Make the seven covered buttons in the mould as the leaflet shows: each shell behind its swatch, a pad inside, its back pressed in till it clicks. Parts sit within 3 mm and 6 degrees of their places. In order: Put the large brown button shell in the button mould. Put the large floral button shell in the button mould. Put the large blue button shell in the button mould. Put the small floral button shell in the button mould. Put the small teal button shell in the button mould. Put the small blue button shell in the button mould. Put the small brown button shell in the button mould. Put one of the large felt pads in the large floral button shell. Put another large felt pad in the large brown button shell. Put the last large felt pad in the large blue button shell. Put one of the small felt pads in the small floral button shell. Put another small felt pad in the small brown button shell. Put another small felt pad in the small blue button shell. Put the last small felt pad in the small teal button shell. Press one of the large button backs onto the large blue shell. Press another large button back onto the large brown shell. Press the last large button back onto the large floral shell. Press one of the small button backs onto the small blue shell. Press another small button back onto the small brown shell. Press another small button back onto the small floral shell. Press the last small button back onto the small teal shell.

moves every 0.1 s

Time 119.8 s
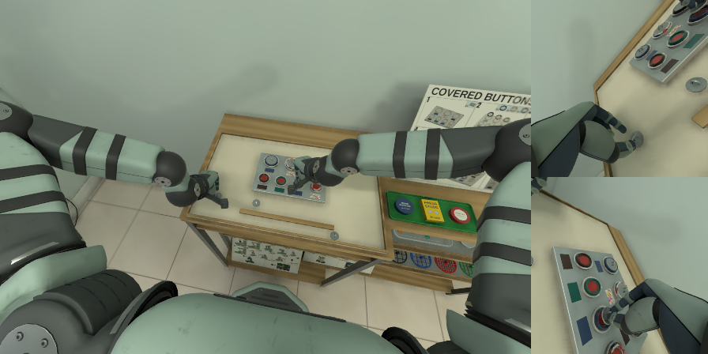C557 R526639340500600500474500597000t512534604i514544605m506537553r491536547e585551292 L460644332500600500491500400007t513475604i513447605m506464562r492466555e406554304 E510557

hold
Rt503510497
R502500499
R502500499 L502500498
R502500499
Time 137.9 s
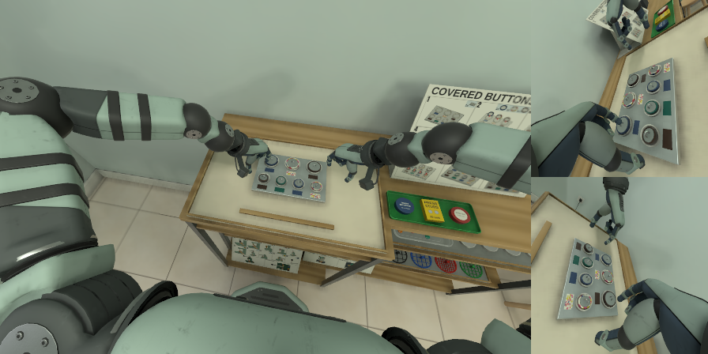C557 R552622335500600500440500580037t512506605i512573605m506537562r492534555e610545268 L496632348500600500423500436037t513495605i513427606m505464562r492466555e419550311 E510557

L517525495
L508514496
hold
hold
hold
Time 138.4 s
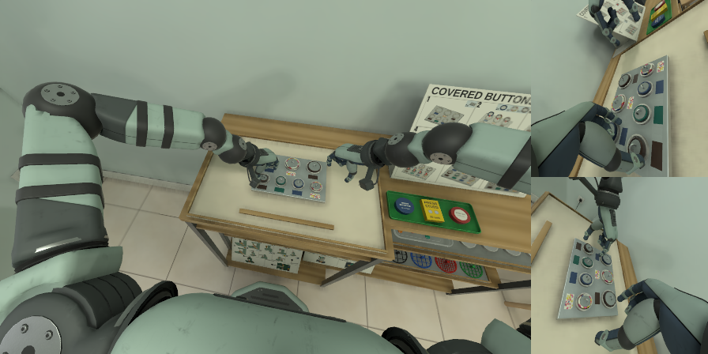C557 R552622335500600500440500580037t512506605i512573605m506537562r492534555e610545268 L500639347500600500423500436037t513495605i513427606m505464562r492466555e424554314 E510557

L500504501
L500508502
L500508502
L501504502
L502502502
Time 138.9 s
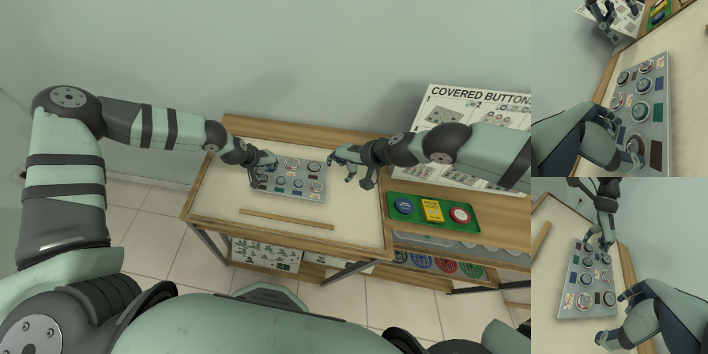C557 R552622335500600500440500580037t512506605i512573605m506537562r492534555e610545268 L501642348500600500423500436037t513495605i513427606m505464562r492466555e425556315 E510557

L502501501
L501501500
L500501500
hold
hold
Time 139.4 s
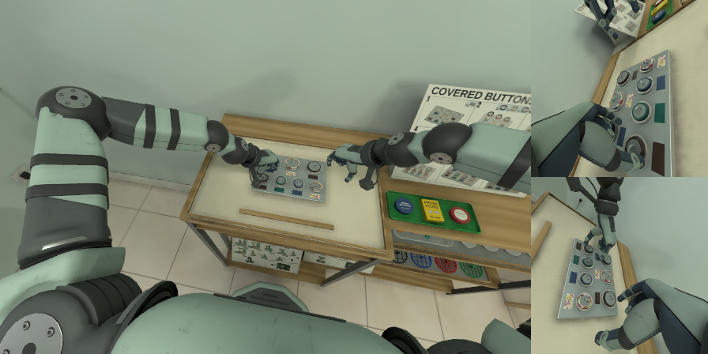C557 R552622335500600500440500580037t512506605i512573605m506537562r492534555e610545268 L501643349500600500423500436037t513495605i513427606m505464562r492466555e426556315 E510557

L499497498
L499493497
L497485496
L494478495e489491494
L483469498
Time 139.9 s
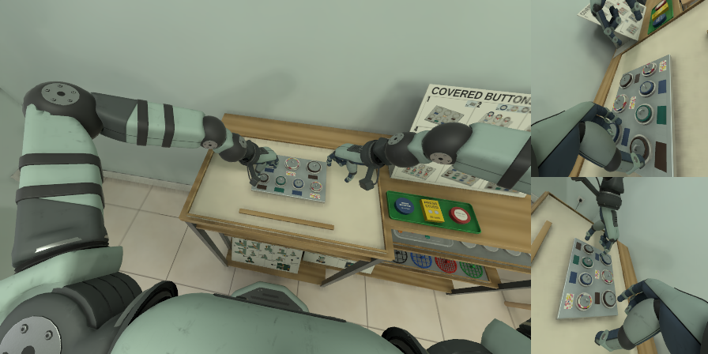C557 R552622335500600500440500580037t512506605i512573605m506537562r492534555e610545268 L500638348500600500423500436037t513495605i513427606m505464562r492466555e423553314 E510557

L472464502
L470466504
L475473503
L486484502
hold
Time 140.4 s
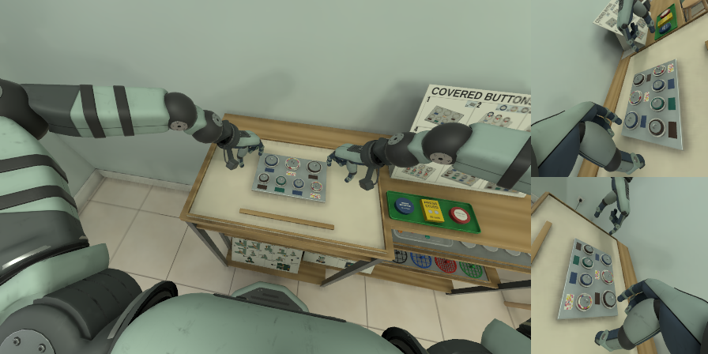C557 R552622335500600500440500580037t512506605i512573605m506537562r492534555e610545268 L488623349500600500423500436037t513495605i513427606m505464562r492466555e412546306 E510557

hold
L501499499
hold
hold
hold
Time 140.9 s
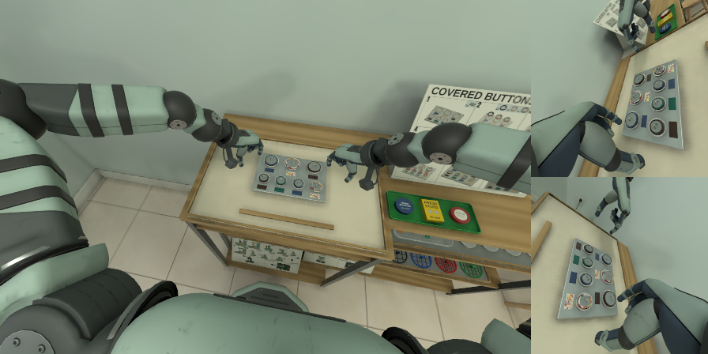C557 R552622335500600500440500580037t512506605i512573605m506537562r492534555e610545268 L488623349500600500423500436037t513495605i513427606m505464562r492466555e412546306 E510557

hold
hold
hold
hold
hold
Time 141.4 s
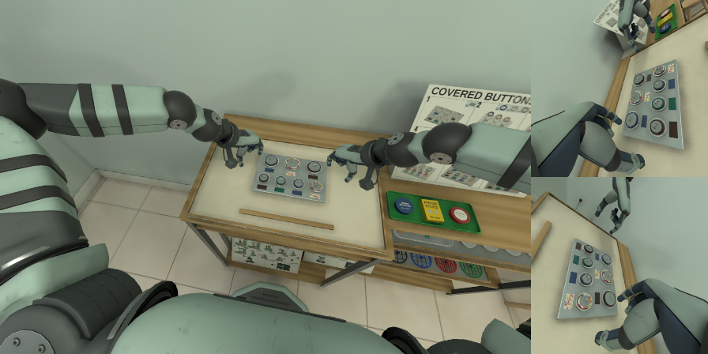C557 R552622335500600500440500580037t512506605i512573605m506537562r492534555e610545268 L488623349500600500423500436037t513495605i513427606m505464562r492466555e412546306 E510557

hold
hold
hold
hold
hold
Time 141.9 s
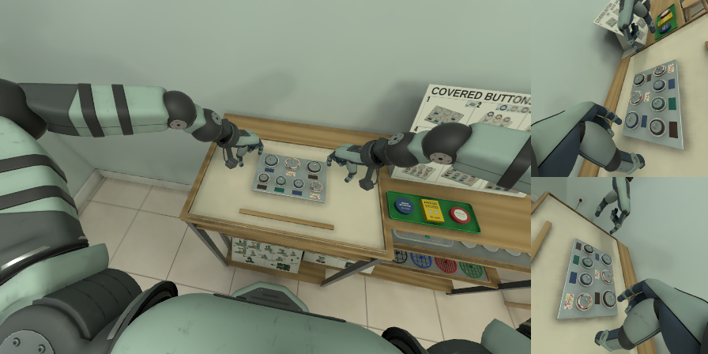C557 R552622335500600500440500580037t512506605i512573605m506537562r492534555e610545268 L488623349500600500423500436037t513495605i513427606m505464562r492466555e412546306 E510557

done
